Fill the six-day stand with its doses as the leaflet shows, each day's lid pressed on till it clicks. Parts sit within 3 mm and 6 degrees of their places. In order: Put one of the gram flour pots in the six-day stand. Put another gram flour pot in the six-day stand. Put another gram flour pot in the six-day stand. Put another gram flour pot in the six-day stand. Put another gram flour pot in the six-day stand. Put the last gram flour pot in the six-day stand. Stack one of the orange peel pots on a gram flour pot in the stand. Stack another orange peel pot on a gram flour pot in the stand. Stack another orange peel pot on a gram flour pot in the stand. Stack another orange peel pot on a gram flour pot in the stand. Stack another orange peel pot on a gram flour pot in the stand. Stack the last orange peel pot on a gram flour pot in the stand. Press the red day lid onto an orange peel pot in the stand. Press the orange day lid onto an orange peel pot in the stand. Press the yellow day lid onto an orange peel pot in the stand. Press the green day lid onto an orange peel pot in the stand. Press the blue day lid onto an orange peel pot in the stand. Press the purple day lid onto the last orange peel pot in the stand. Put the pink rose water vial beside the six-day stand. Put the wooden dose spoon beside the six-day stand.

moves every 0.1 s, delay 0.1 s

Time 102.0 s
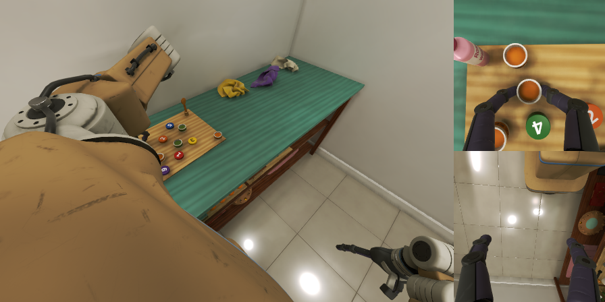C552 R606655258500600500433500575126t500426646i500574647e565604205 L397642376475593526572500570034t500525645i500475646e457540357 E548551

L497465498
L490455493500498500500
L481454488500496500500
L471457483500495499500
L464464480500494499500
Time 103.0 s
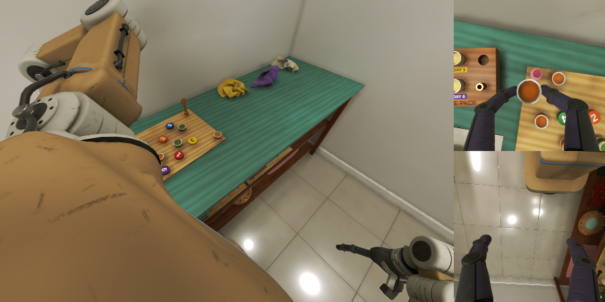C552 R606655258500600500433500575126t500426646i500574647e565604205 L371615361471593521559500581034t500525645i500475646e439527354 E548551

L454498468501491501500
L455500468500491500500
L454502467500491500500
L455504467500491501500
L456505467501491501500
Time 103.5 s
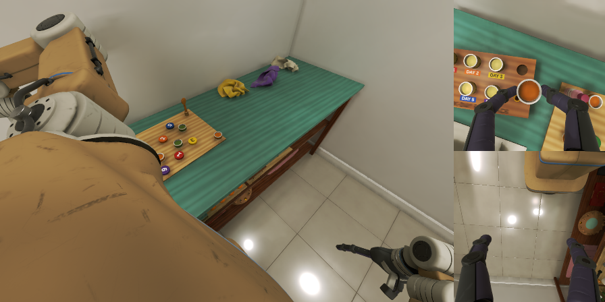C552 R606655258500600500433500575126t500426646i500574647e566604205 L346615345468593516545500589034t500525645i500475646e417532346 E548551

L456505466501491501500
L458506466501492501500
L458508465500492501500
L459509466500492501500
L466511471501493501500
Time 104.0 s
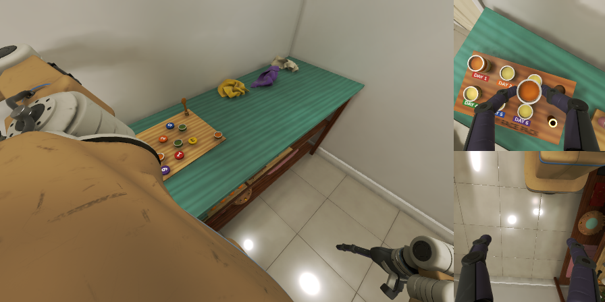C552 R607655258500600500433500575126t500426646i500574647e566604205 L323620327466593510530500595034t500525645i500475646e398541329 E548551

L475512478501495501500
L486507488501497501500
hold
hold
L501499500
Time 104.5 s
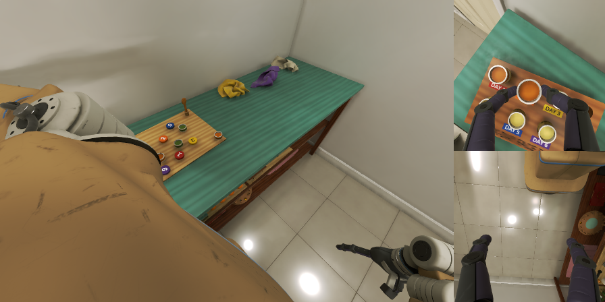C552 R607655258500600500433500575126t500426646i500574647e566604206 L312625318465593508522500598034t500525645i500475646e389545313 E548551

L501501499
L501511499
L501521500
L501521500
L501515500
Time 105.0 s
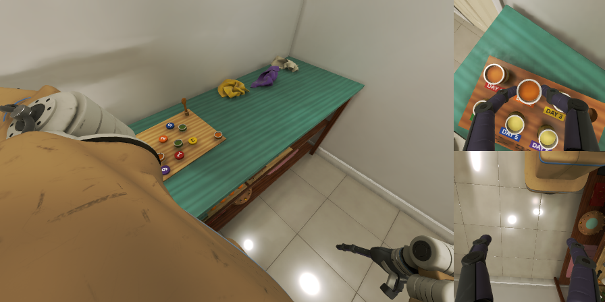C552 R607655258500600500433500575126t500426646i500574647e566604205 L312630319465593508522500598034t500525645i500475646e388548311 E548551

L501507499
L501502499
hold
hold
L500499499
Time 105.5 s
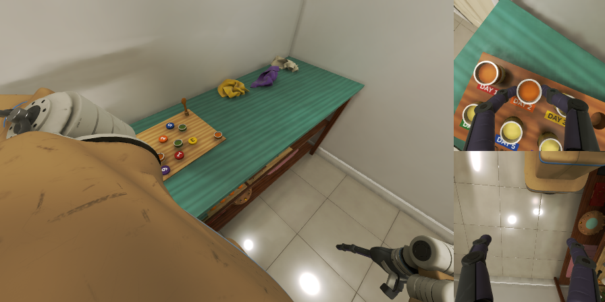C552 R607655258500600500433500575126t500426646i500574647e566604206 L312634319464593508522500598034t500525645i500475646e388551310 E548551

hold
hold
hold
L501499499500501500500t500492498i500512497
L501499498500502500500t500497499i500505499
L501499498500503500500t500501500i500499500
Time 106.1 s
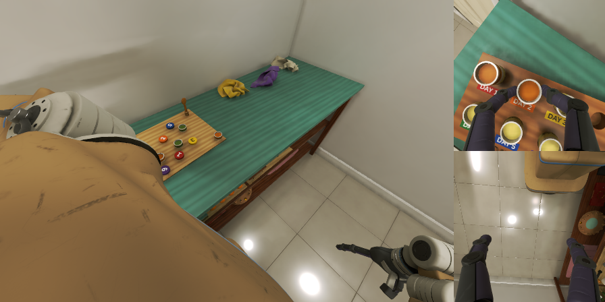C552 R607655258500600500433500575126t500426646i500574647e566604206 L312634319464593508523500597034t500525645i500475646e388551310 E548551

L501498499500503500500t500503500i500497500
L500496499500503500500t500504500i500495500
L500493499t500512500i500488500
L502483499501498500500t500510500i500490500
L507473501501496499500
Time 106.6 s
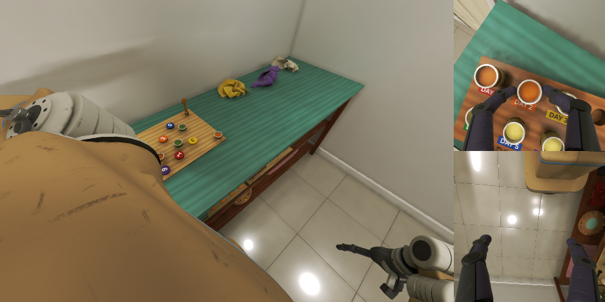C552 R607655258500600500433500575126t500426646i500574647e566604205 L312633319465593510527500596047t500532646i500469646e388550309 E548551

L521473506500499499500i500498500
L535478512499504500500
L546483517499507500500
L549488518500508499500
L552491518500509498500
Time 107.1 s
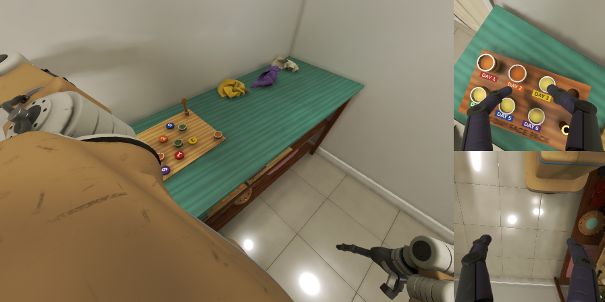C552 R607655258500600500433500575126t500426646i500574647e566604205 L324622323465593511529500596059t500538645i500462646e398541330 E548551

L552492518499509498500
L551493518499509498500
L551493519499509498500e535476522
L551494519499509498500e535479519
L551493518499509499500e536480516
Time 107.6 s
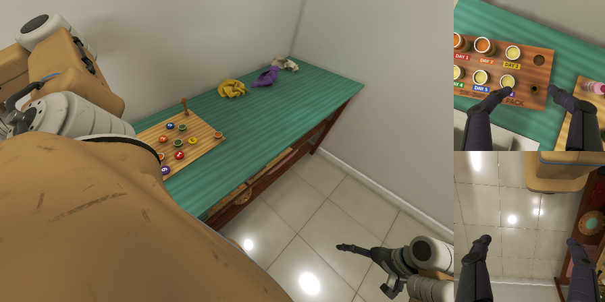C552 R607655258500600500433500575126t500426646i500574647e566604205 L352618334468593516545500590059t500538645i500462646e416530345 E548551

L552495518499510499500e539483515
L551497519499509498500
L550500518499509498500
L551502519500509499500
L550502519500509499500
